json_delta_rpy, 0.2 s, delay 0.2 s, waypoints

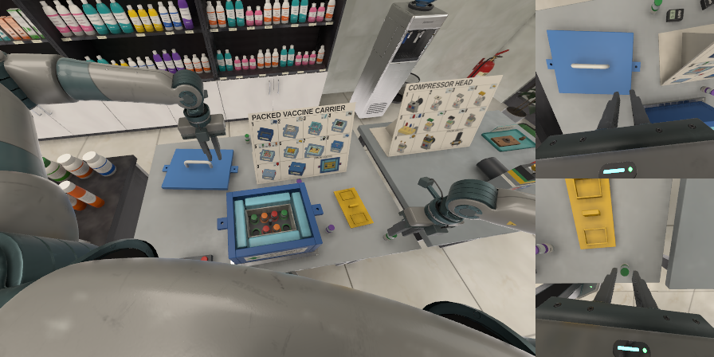R 370 -399 77, 0 0 -100, 17 -98 0, 36. L 502 280 178, 0 0 -100, 33 -95 0, 23. Base. Camera 122 12 694, 52 10 -85, 18 -98 0

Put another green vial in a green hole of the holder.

{"right": {"position": {"x": -1.2, "y": 0.3, "z": -19.9}}, "left": {"rotation": {"roll": 0.1, "pitch": 0.2, "yaw": -0.5}}, "base": {"forward": 0.1, "left": -0.3, "turn_left": 0.0}}
